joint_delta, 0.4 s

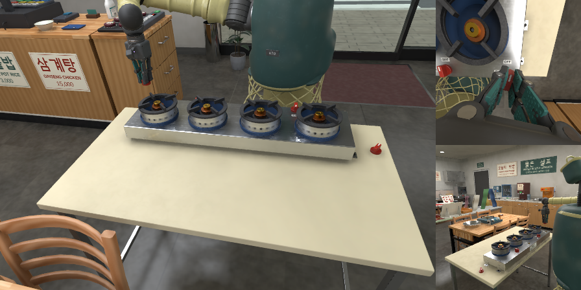R joints 127 70 60 117 -77 -90 44, 616 -390 193, -1 -1 -100, 1 -100 1, 12. Torso joints 523. Base. Camera 1388 394 665, -67 -40 -62, -47 88 -6

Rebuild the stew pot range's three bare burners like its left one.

R493429521561535539583488 B500500500
